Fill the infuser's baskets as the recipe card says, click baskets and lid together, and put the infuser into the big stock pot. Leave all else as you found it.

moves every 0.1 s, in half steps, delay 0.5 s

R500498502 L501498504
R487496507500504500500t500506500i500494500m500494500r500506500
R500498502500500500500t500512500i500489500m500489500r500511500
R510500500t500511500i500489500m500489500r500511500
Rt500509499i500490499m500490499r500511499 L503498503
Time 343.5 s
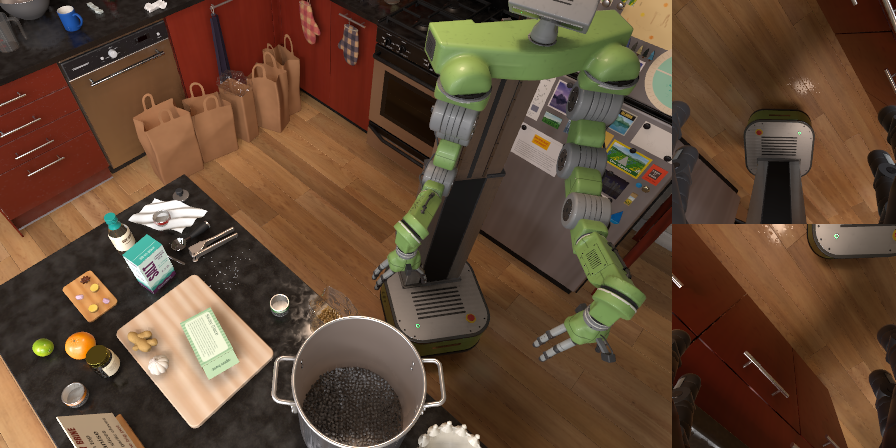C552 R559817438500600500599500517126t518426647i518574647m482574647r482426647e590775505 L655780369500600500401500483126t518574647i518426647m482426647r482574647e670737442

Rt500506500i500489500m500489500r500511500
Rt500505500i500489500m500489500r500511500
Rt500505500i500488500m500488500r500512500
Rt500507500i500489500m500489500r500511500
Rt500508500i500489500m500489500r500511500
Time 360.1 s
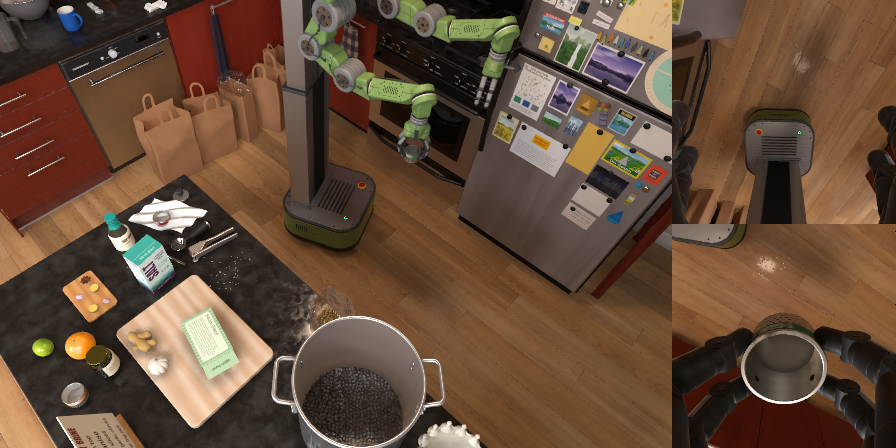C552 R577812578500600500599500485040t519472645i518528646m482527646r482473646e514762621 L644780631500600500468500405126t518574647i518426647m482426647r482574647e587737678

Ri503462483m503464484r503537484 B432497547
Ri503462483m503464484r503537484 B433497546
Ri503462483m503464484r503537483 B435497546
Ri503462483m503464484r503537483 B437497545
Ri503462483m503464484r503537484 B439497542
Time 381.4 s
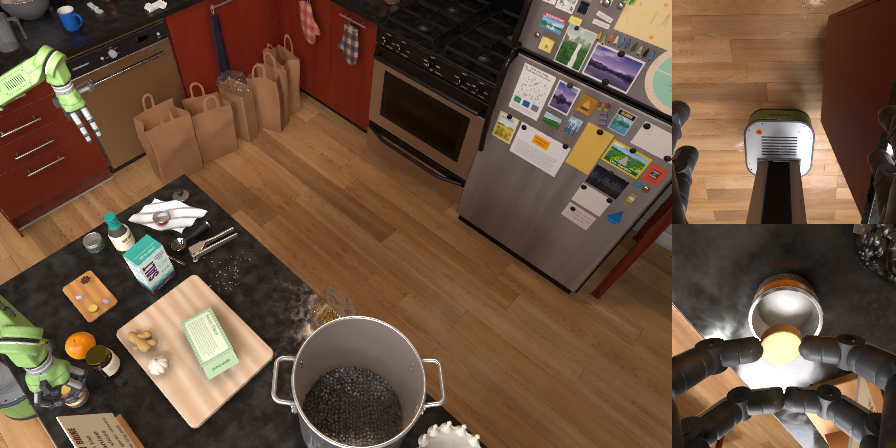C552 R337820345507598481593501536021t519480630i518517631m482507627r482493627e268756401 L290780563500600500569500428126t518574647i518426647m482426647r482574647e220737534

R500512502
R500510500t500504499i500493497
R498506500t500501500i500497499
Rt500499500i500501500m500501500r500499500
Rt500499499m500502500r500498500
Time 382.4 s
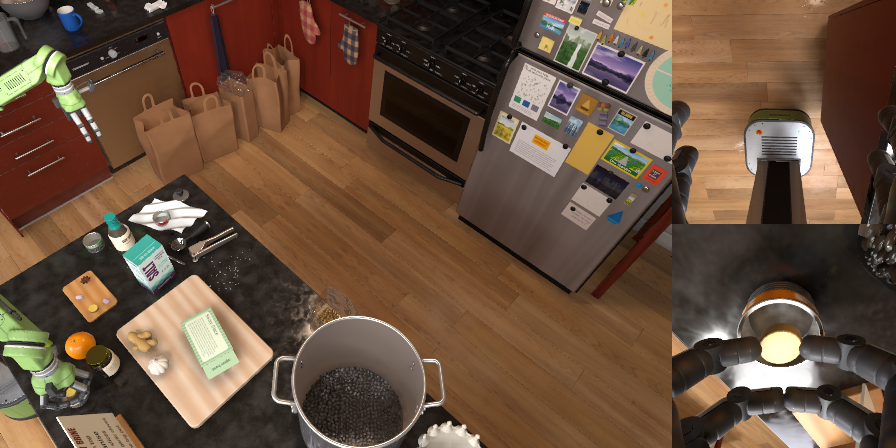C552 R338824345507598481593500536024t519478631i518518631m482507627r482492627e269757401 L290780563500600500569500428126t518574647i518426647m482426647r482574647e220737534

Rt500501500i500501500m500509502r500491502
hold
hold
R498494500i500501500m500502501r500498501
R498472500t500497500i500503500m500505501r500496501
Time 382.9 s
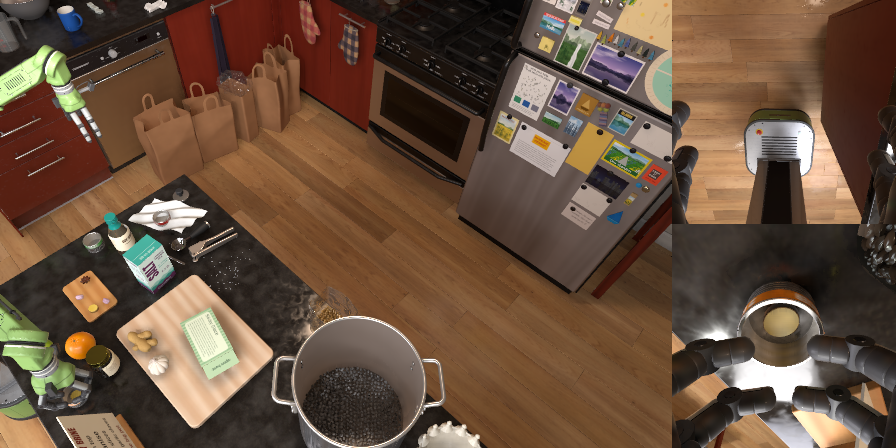C552 R338824345508598481593500536036t519473630i518525631m482518629r482482629e269757401 L290780563500600500569500428126t518574647i518426647m482426647r482574647e221737534

R496446501m500504500r500496500e502494500 Le502496500
R495420505m500503500r500497500
R492408516
R483432548502502501500i500501500
R475470581507506502500
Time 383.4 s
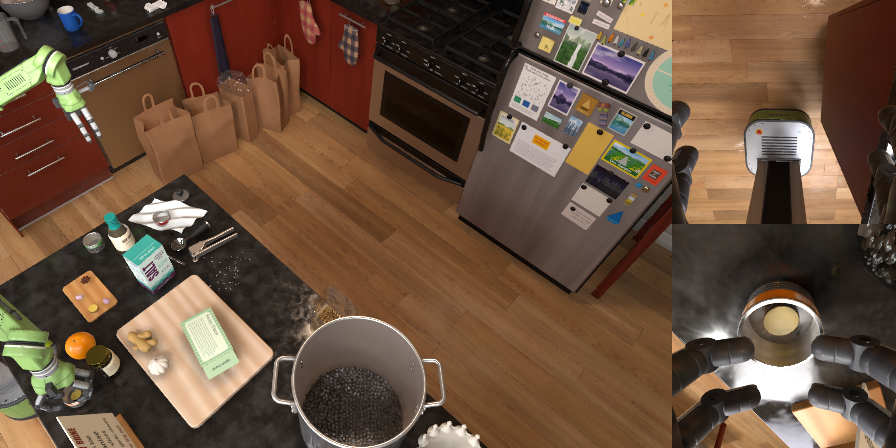C552 R338823345508598481593500536035t519474631i518525631m482525631r482475631e269757401 L290780563500600500569500428126t518574647i518426647m482426647r482574647e220737534

R471500600507506502500
R472514604507506502500
R470522604509506504500
R470522602509506504500
R470522602509506504500
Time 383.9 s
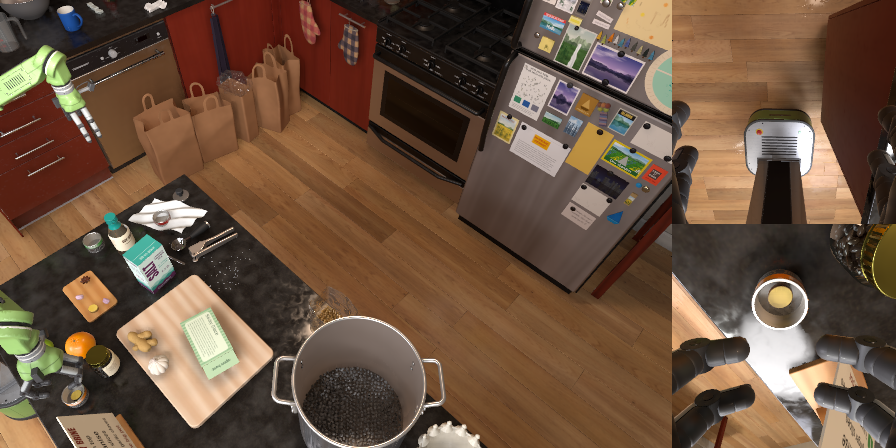C552 R335805352508598481594500535041t519471631i518528631m482528631r482472631e265756407 L290780563500600500569500428126t518574647i518426647m482426647r482574647e220736534

R470522604509506502500
R470522604507504502500
R470522604509504504500
R470522604509506504500
R470522602509506502500
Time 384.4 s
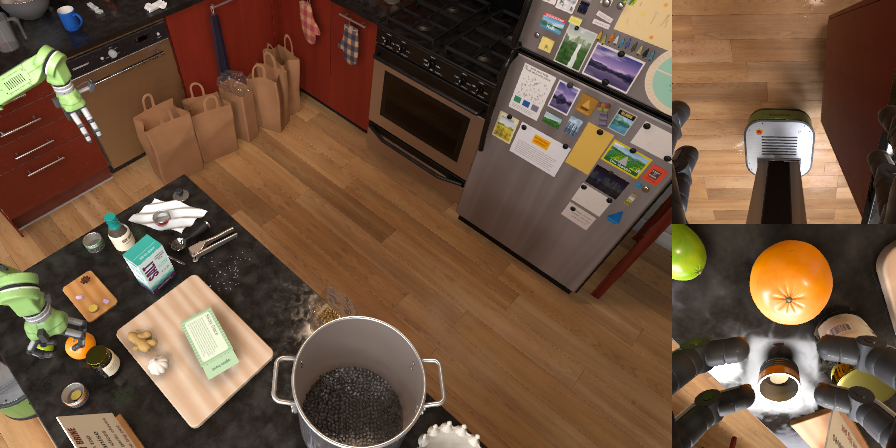C552 R328809380505599486595499530041t519471631i518529631m482528631r482472631e254761420 L290780563500600500569500428126t518574647i518426647m482426647r482574647e221736534

R470522602509506502500
R468522605509506502500
R470520604507506502500
R471520600507504502500
R475518582507504502500
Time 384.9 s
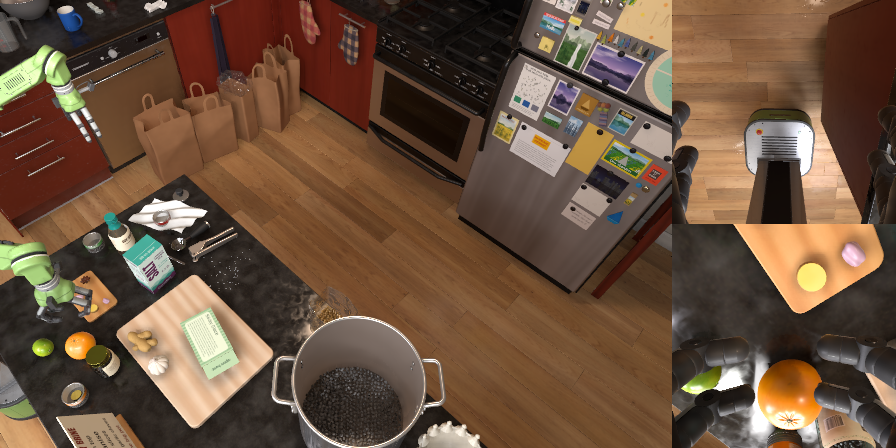C552 R320815408503600492597500525041t519471631i518529631m482528631r482472631e243763430 L290780563500600500569500428126t518574647i518426647m482426647r482574647e221736534

R480512561506504500500
R487506532504502501500
R494502510
hold
hold
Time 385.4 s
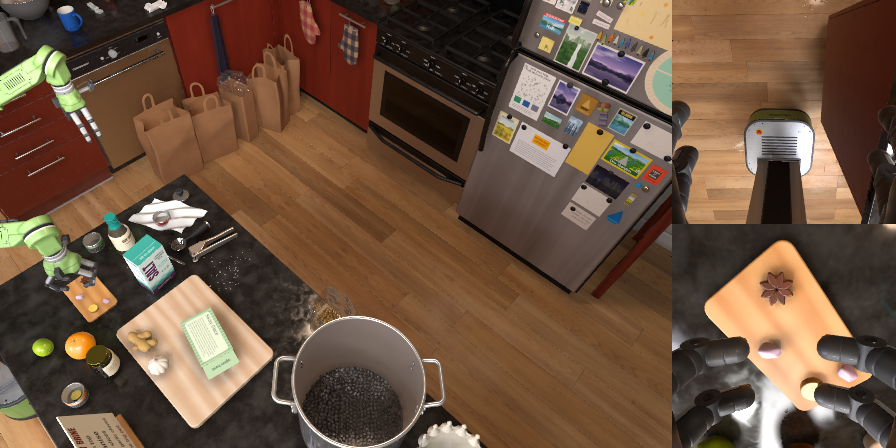C552 R313821435501600497598500521041t519471631i518529631m482528631r482472631e235763435 L290780563500600500569500428126t518574647i518426647m482426647r482574647e221736534

R497516488502496500500
R499532478502494500500
R500536477502494500500
R500534484
R498532492500498500500
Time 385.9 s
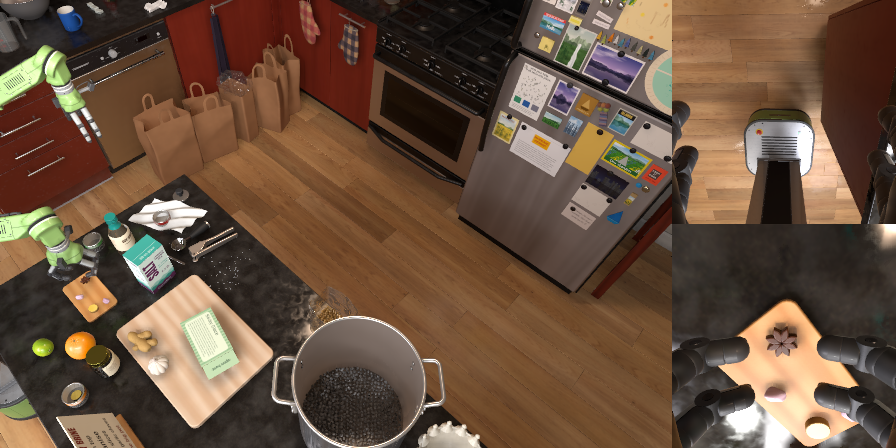C552 R311822440500600499598500519041t519471631i518529631m482528631r482472631e234763435 L290780563500600500569500428126t518574647i518426647m482426647r482574647e221736534

R498526499
R498514500
hold
hold
Rt500503500i500497500m500497500r500503500
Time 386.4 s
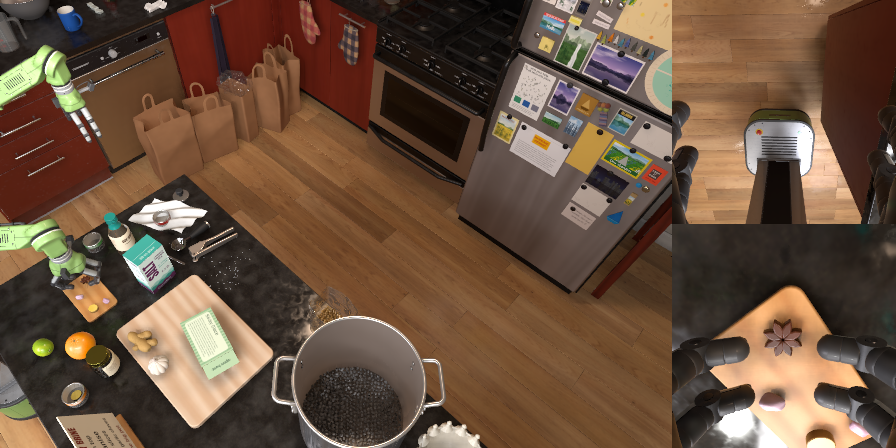C552 R312831436499600501597500523041t519471631i518529631m482528631r482472631e235767435 L290780563500600500569500428126t518574647i518426647m482426647r482574647e221736534

Rt500509500i500491500m500492500r500508500
Rt500512500i500488500m500488500r500512500
Rt500510500i500488500m500488500r500512500
Rt500506500i500489500m500489500r500511500
Rt500493500i500500499m500495500r500505500
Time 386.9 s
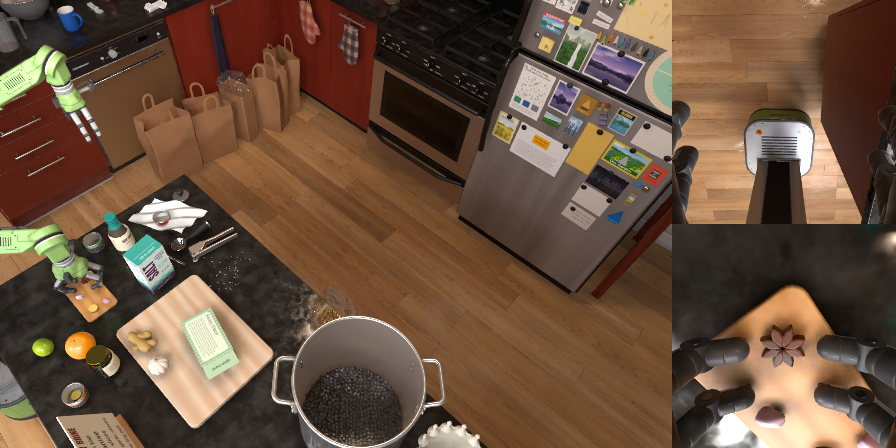C552 R312834436500600501597500523040t519472631i518528631m482528631r482472631e235768435 L290780563500600500569500428126t518574647i518426647m482426647r482574647e221736534

Rt500496498i500497498m500500499r500501499
Rt500500498i500495497m500498498r500502498
Rt500506497i500490496m500493496r500507496
Rt500507497i500489495m500491496r500508496
Rt500507498i500490496
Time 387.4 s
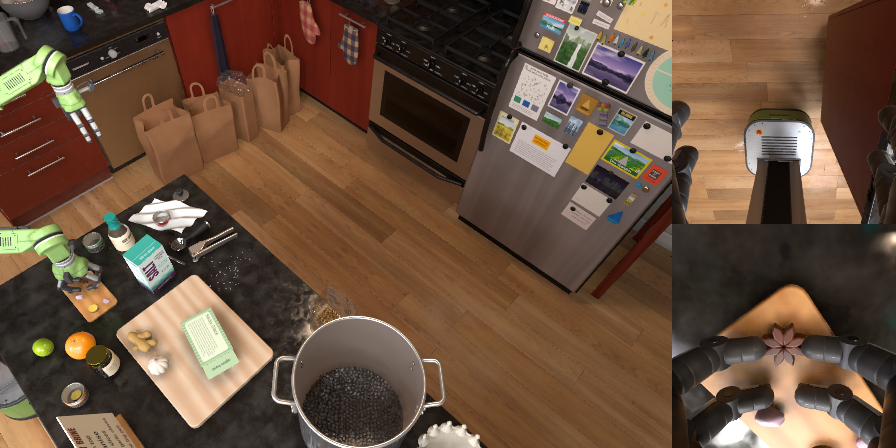C552 R312834436500600501597500523022t519480632i518518632m482513631r482487631e235767435 L290780563500600500569500428126t518574647i518426647m482426647r482574647e221736534

Rt500508498i500489496m500496499r500504499
hold
Rt500507497i500489495
hold
R496498499
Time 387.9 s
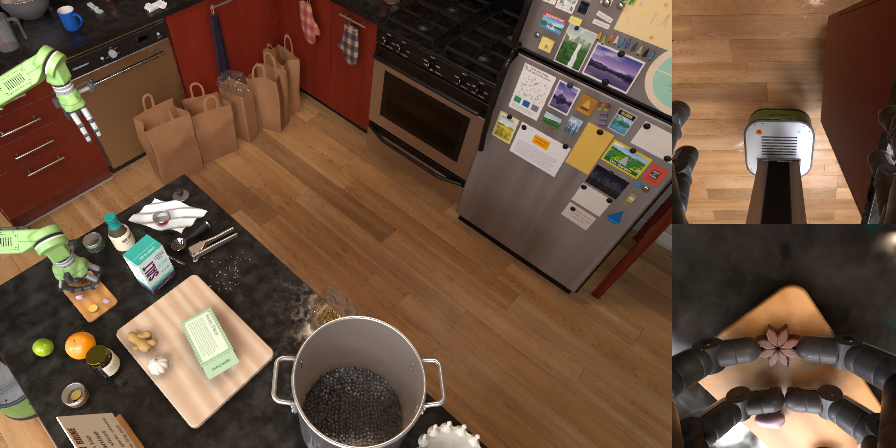C552 R312834436500600501597500523021t519479630i518516630m482506627r482493627e235768435 L290780563500600500569500428126t518574647i518426647m482426647r482574647e221736534

R496488499
R497474503500498498500
R493456522500494498500
R488444544500488500500
R483448570500480500500
R478460592500474500500
R476466603500470502500
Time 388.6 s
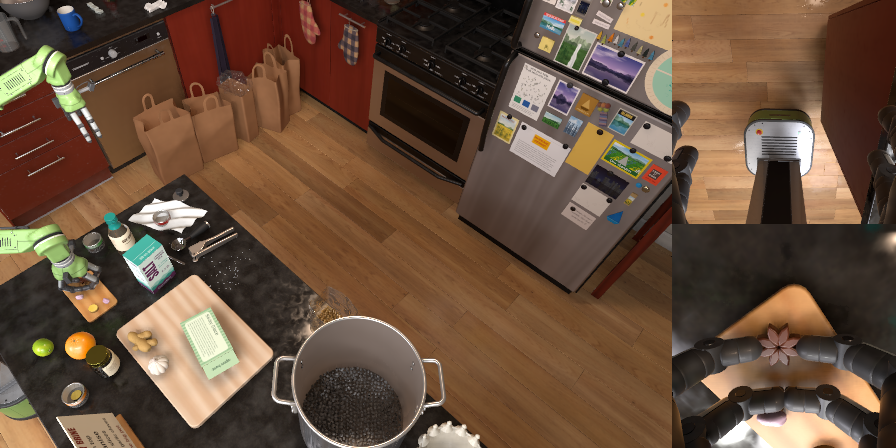C552 R312832436500600500597500524021t519479631i518516631m482506628r482493628e234767435 L290780563500600500569500428126t518574647i518426647m482426647r482574647e221736534

R481468604500470502500
R493472605500470500500
R510476605502472500500
R531482599504482499500
R550490593503492497500
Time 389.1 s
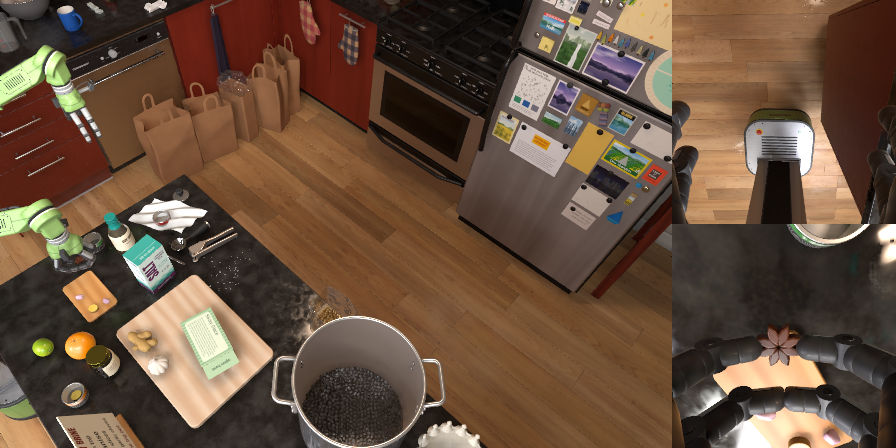C552 R308820453501600500592499540021t519479631i518516631m482506628r482493628e232762437 L290780563500600500569500428126t518574647i518426647m482426647r482574647e221736534

R564498585503498495500
R575502576505498495500
R582504566504498493500
R590506556
R596510538504500493500
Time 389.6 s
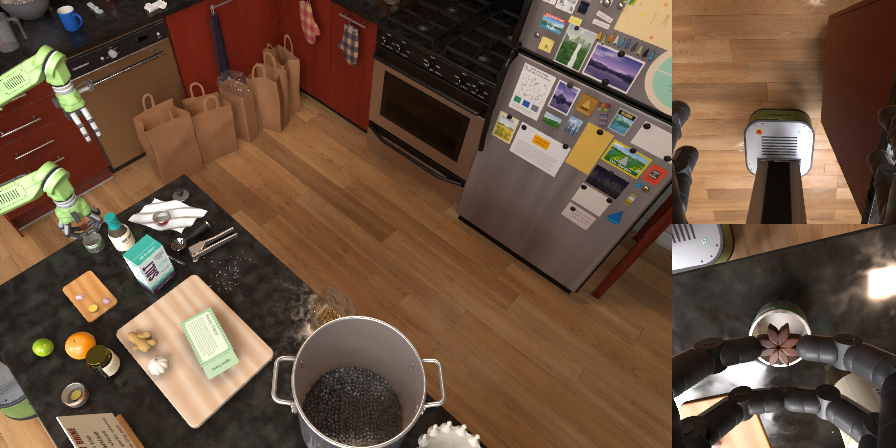C552 R311814480501600500581499559021t519479631i518516631m482506628r482493628e244758447 L290780563500600500569500428126t518574647i518426647m482426647r482574647e221736534

R602512520504498493500
R604516503504498491500
R603516491504498491500
R582514484
R560508485502500493500
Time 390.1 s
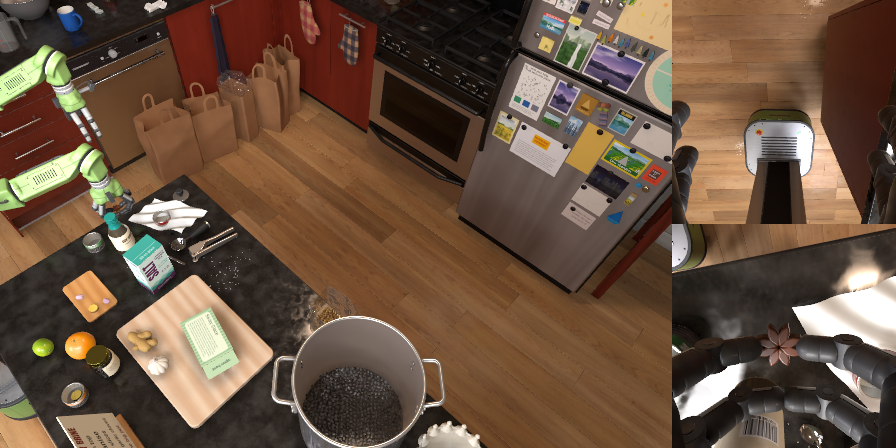C552 R333816499504600502580496560021t519479631i518516631m482506628r482493628e265753460 L290780563500600500569500428126t518574647i518426647m482426647r482574647e220736534

R531502490
hold
hold
hold
hold
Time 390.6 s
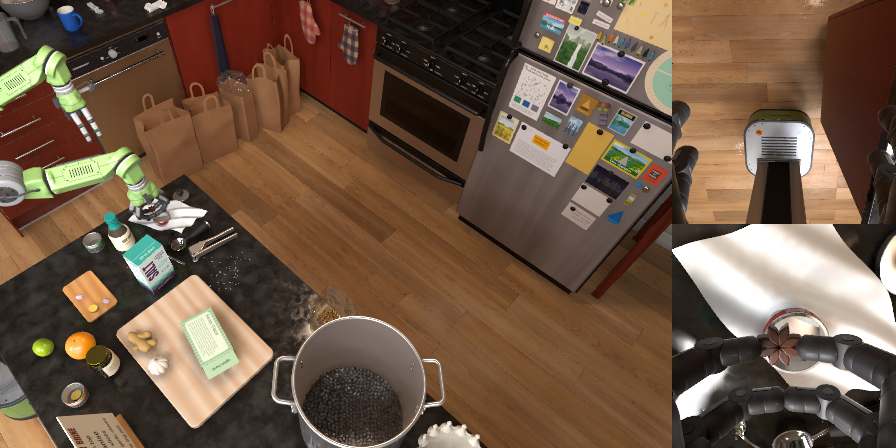C552 R359821499507600504579492561020t519479631i518516631m482506628r482493628e285743464 L290780563500600500569500428126t518574647i518426647m482426647r482574647e220736534

hold
R497498497
hold
R493496498
hold
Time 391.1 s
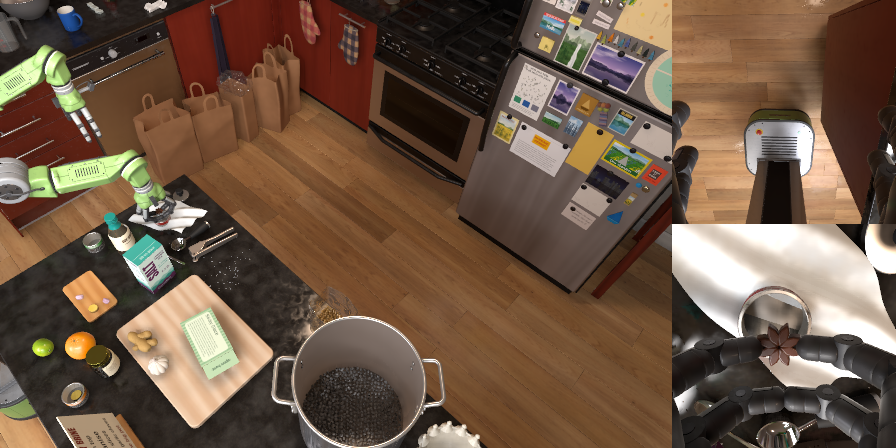C552 R361821499510599504579490561021t519479631i518516631m482506628r482493628e286743464 L290780563500600500569500428126t518574647i518426647m482426647r482574647e220736534

hold
hold
R496508501
R494520501
R492524502
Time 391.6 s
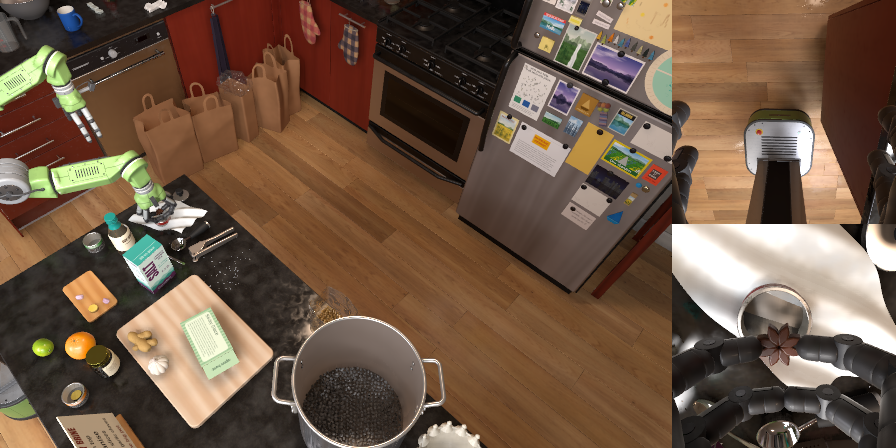C552 R362822498510599504579490561021t519479631i518516631m482506628r482493628e286744464 L290780563500600500569500428126t518574647i518426647m482426647r482574647e220736534

R492522502t500505497i500492496m500498499r500502499
R494510501t500502499i500497499m500499500r500501500
Rt500499500i500501500m500501500r500499500
Rt500498500
Rt500498500i500502500m500502500r500498500
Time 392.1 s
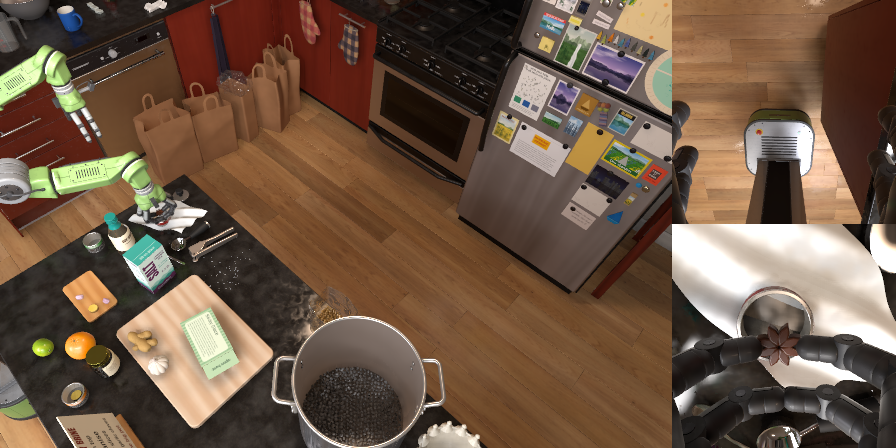C552 R361825499509599504579490561021t519479631i518516631m482506628r482493628e286744465 L290780563500600500569500428126t518574647i518426647m482426647r482574647e220736534

Rt500497500i500503500m500503500r500497500
Rt500495500i500506500m500508501r500492501
Rt500493501i500508500m500515502r500485502
Rt500498500i500506499m500514502r500486502
Rt500501499m500510501
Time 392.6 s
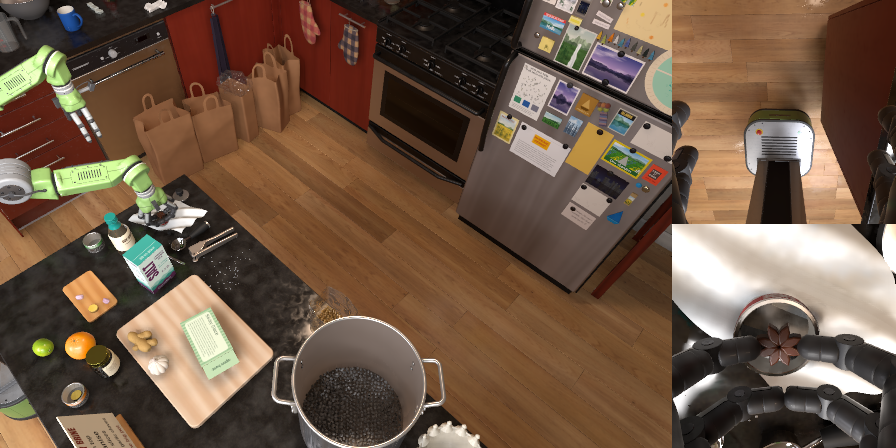C552 R361827499510599504579490561023t519478631i518517632m482507628r482492628e287744465 L290780563500600500569500428126t518574647i518426647m482426647r482574647e220736534

Rt500503499m500505501r500495501
hold
Rt500501500
Rm500501500
R496492499
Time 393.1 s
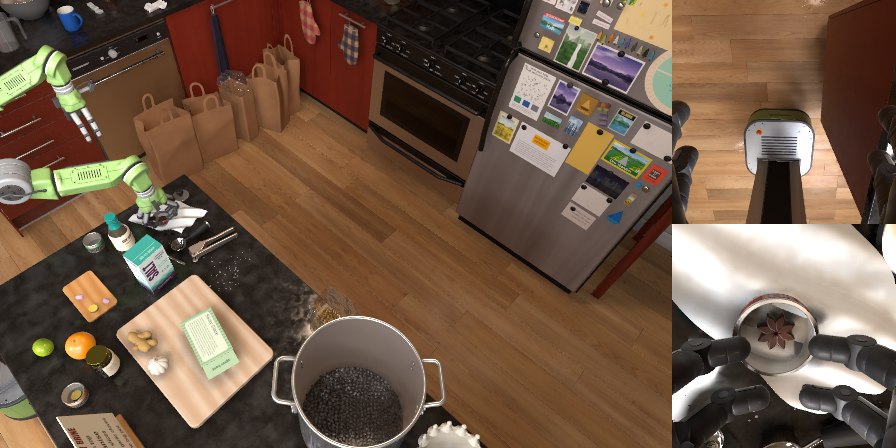C552 R361827499510599504579490561037t519472631i518525631m482522630r482478630e287744465 L290780563500600500569500428126t518574647i518426647m482426647r482574647e220736534

R496472499e498500499
R497448495e497496497
R507426478499494502500e512476491
R518414458498490507500
R525412444496486509500
R522418433495484512500t500498500i500502500m500502500r500498500
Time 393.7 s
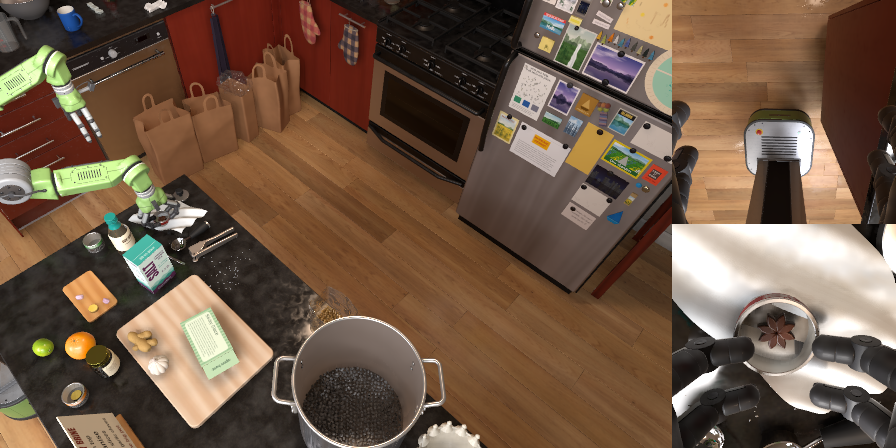C552 R361826499510599504579490561035t519475631i518525631m482525631r482475631e286745465 L290780563500600500569500428126t518574647i518426647m482426647r482574647e220736534

R501432423494488510500e517468471
R477448415496494507500t500499500i500501500m500501500e488504462
R449470412e460532456
R431484414499502502500e443542454
R421496417499504502500
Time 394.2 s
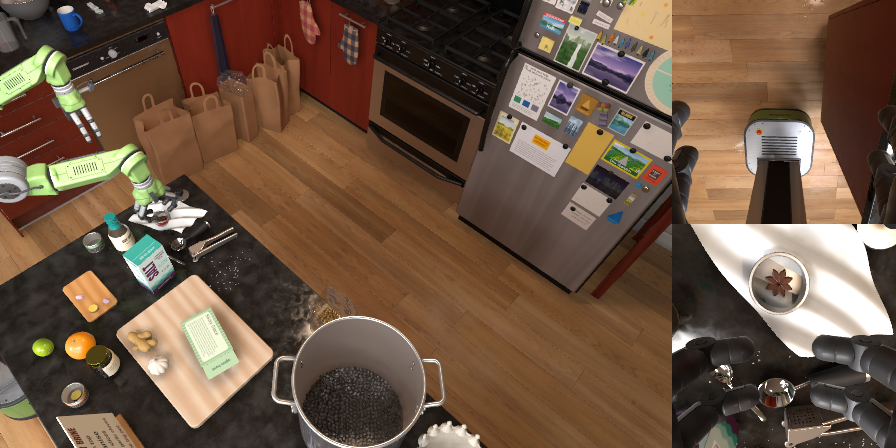C552 R366806490505600503574494568035t519475631i518526631m482526631r482475631e292734460 L290780563500600500569500428126t518574647i518426647m482426647r482574647e220736534

R422498418499504502500
R424502420499504502500
R426506419499506502500
R433514420499506504500
R440522424499508504500
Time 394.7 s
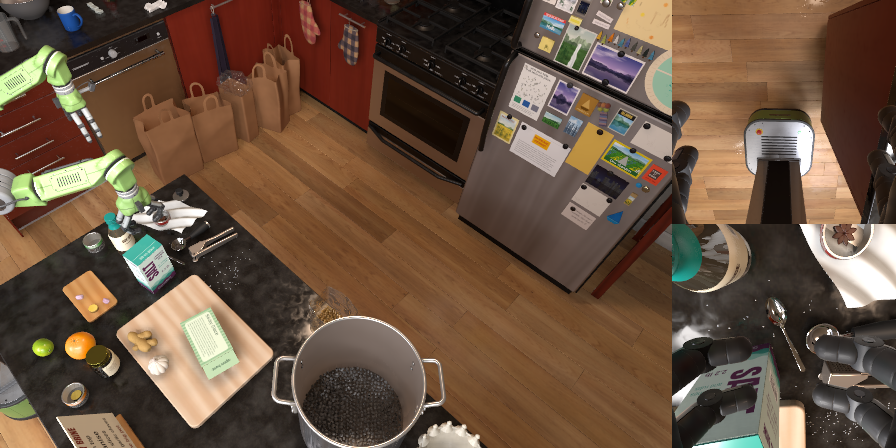C552 R357797467501600501571498570038t519473631i518527631m482527631r482473631e279743447 L290780563500600500569500428126t518574647i518426647m482426647r482574647e220736534

R453526437499520502500
R465526449499532502500
R473528457499536502500
R475530459500538500500
R477534458500538500500
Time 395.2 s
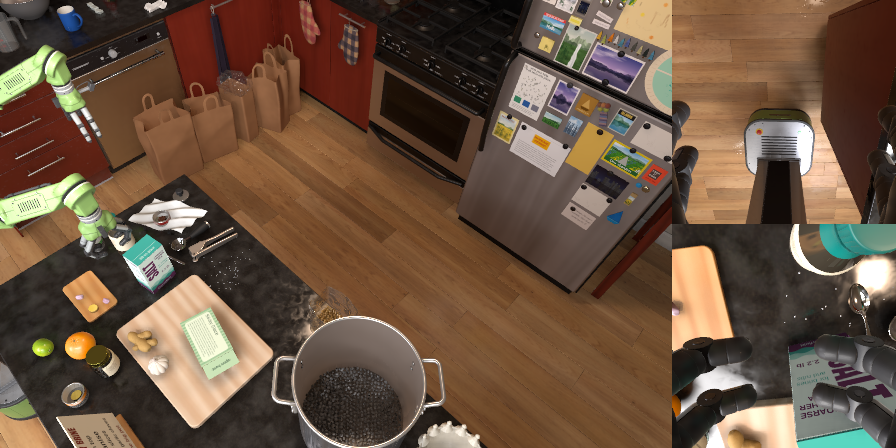C552 R339798445501600501575499567038t519473631i518527631m482527631r482473631e261750437 L290780563500600500569500428126t518574647i518426647m482426647r482574647e220736534

R479536458500536500500
R479538458498536500500
R482538459498536500500e489522490
R482538459500538500500
R482538459500536498500
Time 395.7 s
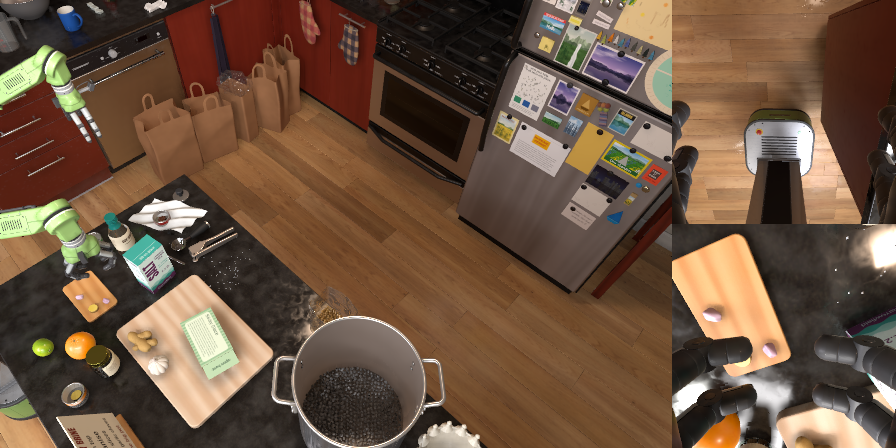C552 R331807431500600501591499541038t519473631i518527631m482527631r482473631e254754433 L290780563500600500569500428126t518574647i518426647m482426647r482574647e220736534

R483532463500532498500
R484526471500526500500
R490514484498514500500
hold
R498498500
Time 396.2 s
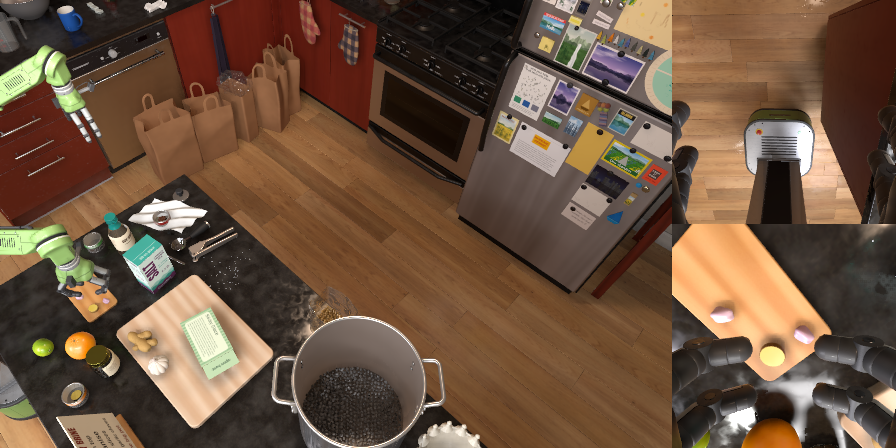C552 R327817420500600501600500507038t519473631i518527631m482527631r482473631e250759430 L290780563500600500569500428126t518574647i518426647m482426647r482574647e220736534

hold
hold
hold
R496498501
R497498503
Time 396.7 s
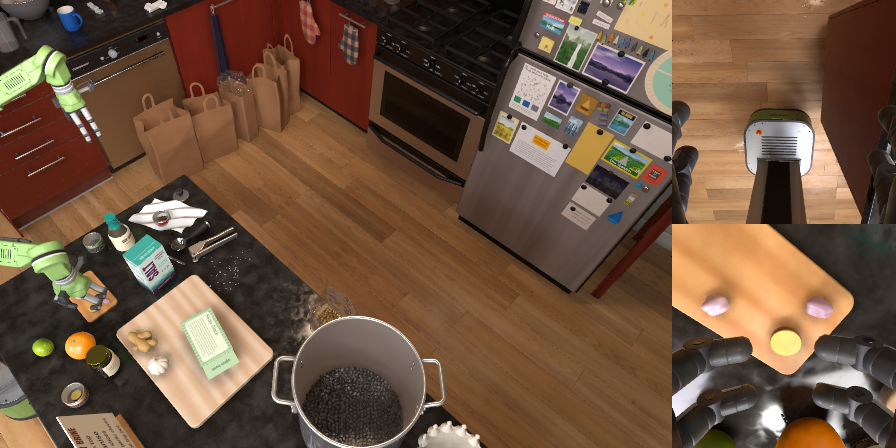C552 R325822415500600500600500492038t519473631i518527631m482527631r482473631e249760429 L290780563500600500569500428126t518574647i518426647m482426647r482574647e220736534

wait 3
R498504492492502500500
R497512486484504500500
R496520484476506502500
R496524483474506502500
R497524486480504503500
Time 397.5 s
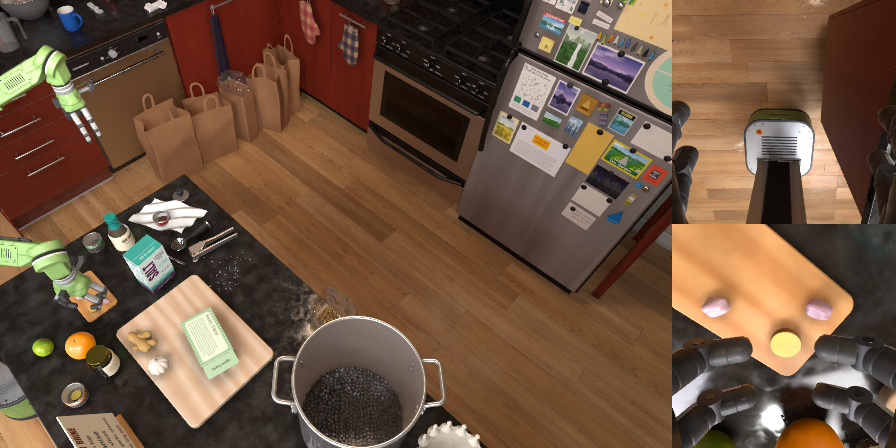C552 R325822415500600500600500492038t519473631i518527631m482527631r482473631e249760429 L290780563500600500569500428126t518574647i518426647m482426647r482574647e220736534

R496524491490502500500
R497524495
R496522499
R496512501
hold
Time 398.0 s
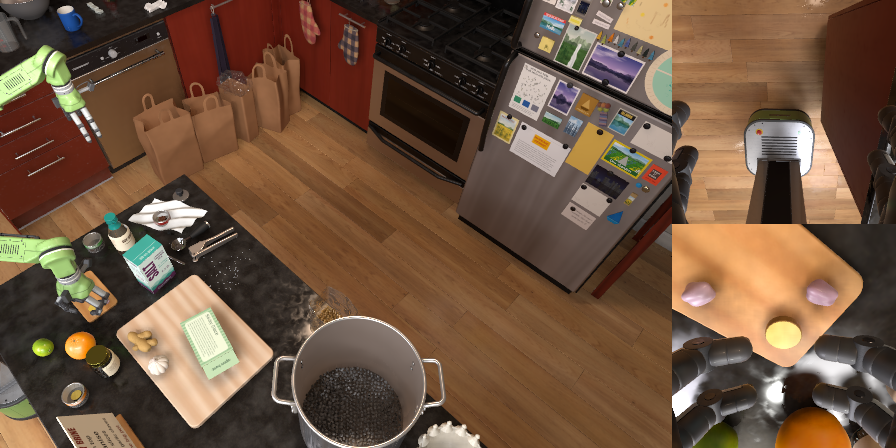C552 R325827411498598483599500488038t519473631i518527631m482527631r482473631e250763431 L290780563500600500569500428126t518574647i518426647m482426647r482574647e220736534

hold
Rt500504500i500497500m500497500r500503500
Rt500509500i500491500m500492500r500509500
Rt500512500i500488500m500488500r500512500
Rt500509500i500489500m500488500r500512500
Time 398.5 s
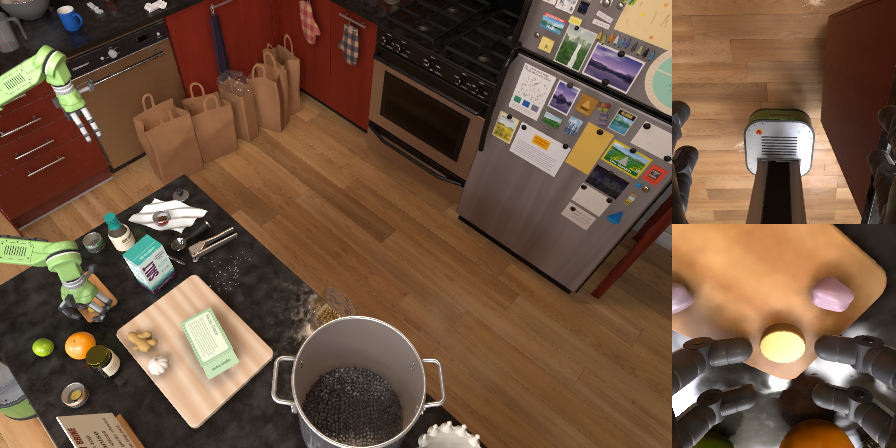C552 R325833410498598480599500488038t519473631i518527631m482527631r482473631e249765431 L290780563500600500569500428126t518574647i518426647m482426647r482574647e220736534

Rt500495500i500501500m500495500r500505500
Rt500496498i500497498r500501499
Rt500499498i500494497m500498498r500502498
Rt500505498i500490496m500493497r500507497
Rt500507498i500489496m500492496r500508496
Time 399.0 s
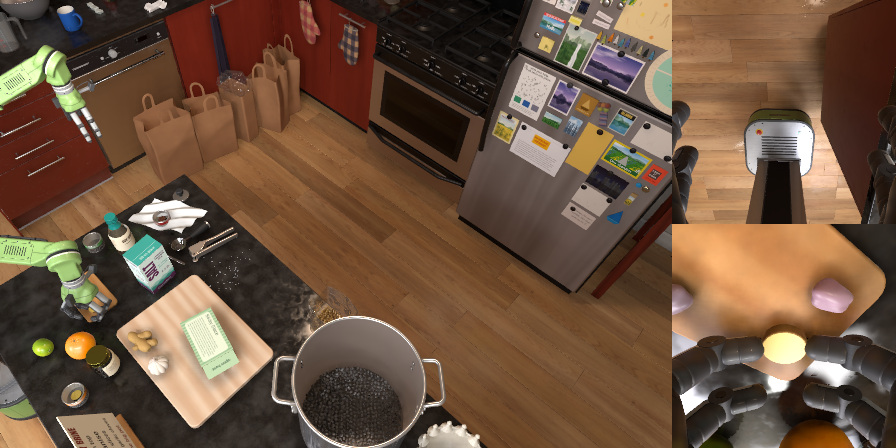C552 R325832410498598480599499488023t519481632i518521632m482517631r482484631e249765431 L290780563500600500569500428126t518574647i518426647m482426647r482574647e220736534

Ri500491496
Rt500508497i500490496m500496498r500505498
Rt500507497
Rm500498500r500502500
R498496499i500489496
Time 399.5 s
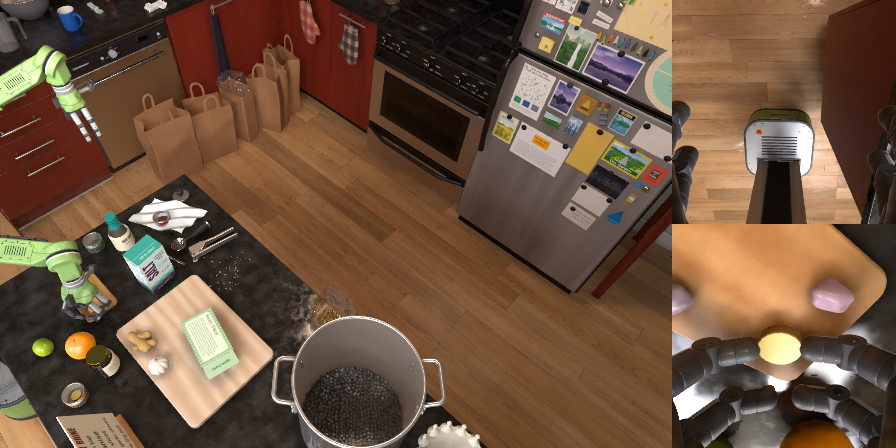C552 R325833410498598480599500488023t519479630i518517630m482510628r482491628e249765431 L290780563500600500569500428126t518574647i518426647m482426647r482574647e220736534

R498486499
R496472501
R496448501
R497426497
R494416477500496500500
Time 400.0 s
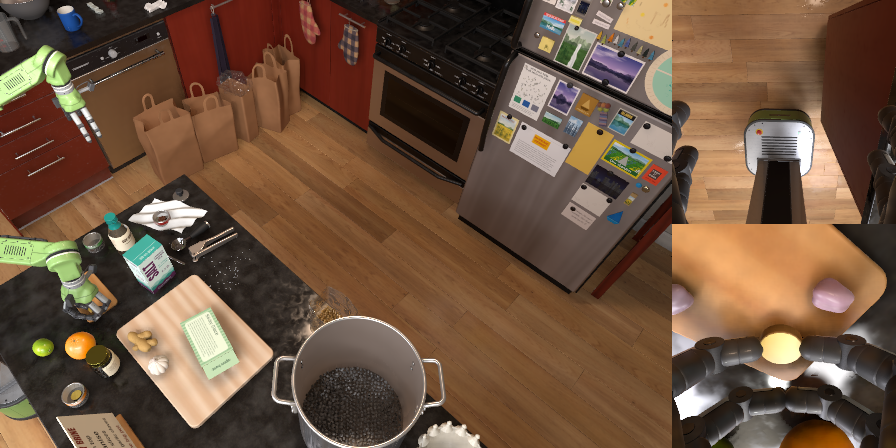C552 R325833410498598480599500488022t519480630i518518631m482507627r482494627e249765431 L290780563500600500569500428126t518574647i518426647m482426647r482574647e220736534

R490422453498492500500
R489450424499486502500
R486480404500482502500
R488494396500480500500
R495498396498478500500
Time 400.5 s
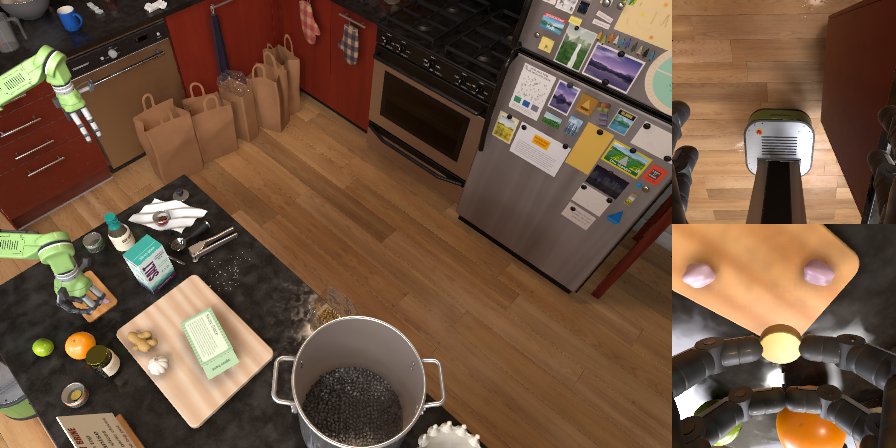C552 R325818408499598480599499489022t519480631i518517631m482507627r482494627e248760431 L290780563500600500569500428126t518574647i518426647m482426647r482574647e220736534

R503498396498478500500
R514496398498478499500
R524496399498478499500
R531498402498478499500
R538500406498478499500
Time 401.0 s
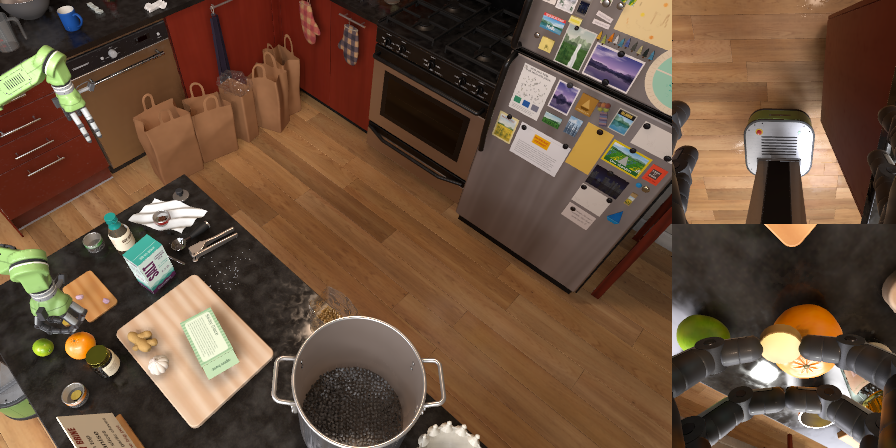C552 R323812384501598480600500506022t519480631i518517631m482507627r482494627e250759423 L290780563500600500569500428126t518574647i518426647m482426647r482574647e220736534

R540504412498480499500
R533514432498484499500
R520526456498488499500
R511534477
R505536488
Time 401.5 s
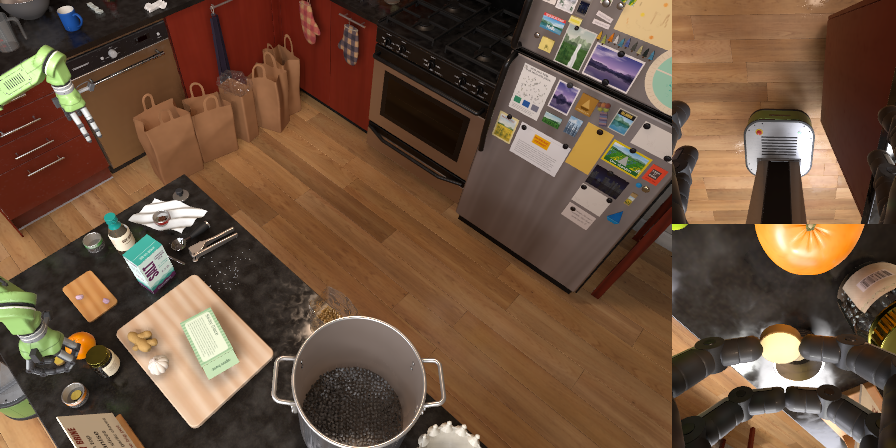C552 R331812357505598480596500526022t519480631i518517631m482507627r482494627e262756409 L290780563500600500569500428126t518574647i518426647m482426647r482574647e220736534

R501536496
R498532500
R496520501
R498506500
hold
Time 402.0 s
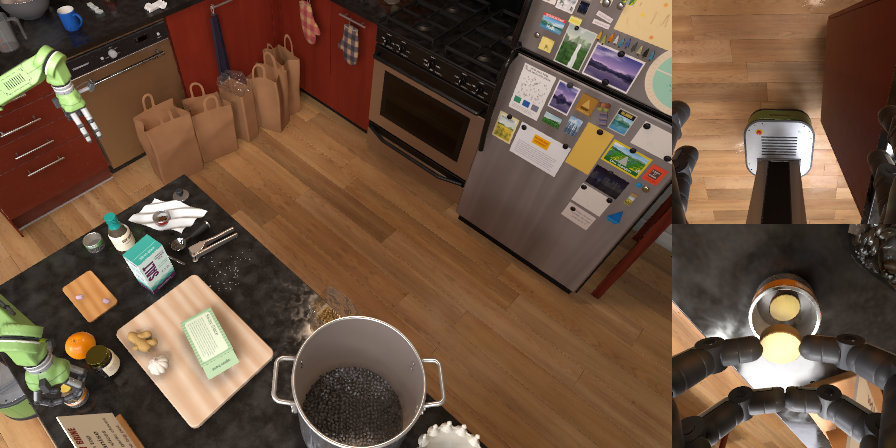C552 R337820345506598481594501535022t519480631i518517631m482507627r482494627e269753401 L290780563500600500569500428126t518574647i518426647m482426647r482574647e220736534

hold
Rt500505498i500491496
Rt500502500i500497499m500499500r500501500
Rt500499500i500501500m500501500r500499500
Ri500501500
